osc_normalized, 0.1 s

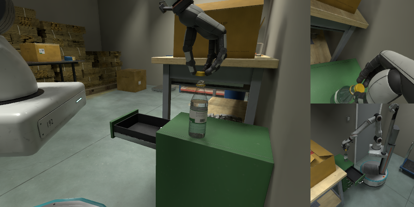R 568 209 874, -1 0 -100, 100 7 -1, 23, tips 21 42 176, 30 86 178, 5 86 178, -18 81 172, -40 83 155. Camera 358 -360 931, 9 95 -29, 100 -9 0

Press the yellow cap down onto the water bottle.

[0.010, 0.002, -0.026, 0.000, 0.000, 0.000, 0.89, 0.000, 0.000, 0.000, 0.000, 0.000, 0.000, 0.000, 0.000, 0.000, 0.000, 0.000, 0.000, 0.000, 0.000, 0.000]
